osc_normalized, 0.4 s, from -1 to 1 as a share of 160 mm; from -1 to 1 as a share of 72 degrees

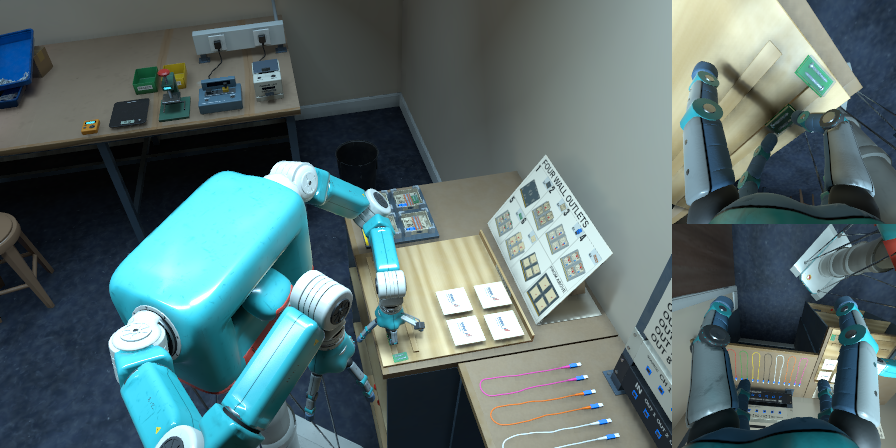R 382 -172 1314, 0 0 -100, 0 100 0, 126, tips 0 -73 123, 72 0 123, 0 72 123, -72 0 123. L 305 245 860, 0 0 -100, 61 -79 0, 27, tips 0 20 122, 85 0 117, 0 -20 122, -85 0 117. Base. Camera 682 -598 2170, -38 62 -69, 88 47 -7

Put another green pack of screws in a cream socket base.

[0.000, 0.000, 0.000, 0.000, 0.000, 0.000, -1.00, 0.000, 0.000, 0.000, 0.000, 0.000, 0.000, 0.000, 0.000, 0.000, 0.000, 0.000, 0.000, 0.101, 0.310, 0.125, 0.000, 0.000, 0.000, 0.81, 0.000, -0.006, 0.000, -0.009, 0.000, 0.011, 0.000, 0.007, -0.006, 0.049, 0.000, 0.026, 0.000, 0.000, 0.000]
